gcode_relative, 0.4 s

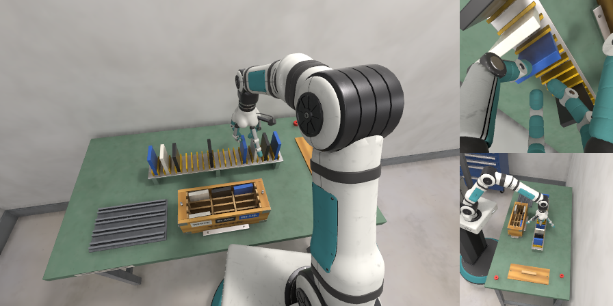R 586 203 214, 0 0 -100, -27 96 0, 28, tips 0 -22 147, 110 -35 132, 13 18 147, -13 18 147, -112 -36 130. Base. Camera 18 197 826, 61 7 -79, 12 -99 0

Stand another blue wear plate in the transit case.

G91 G1 X1.0 Y0.0 Z-3.8 A0.0 B-0.1 C-0.5 S27.6
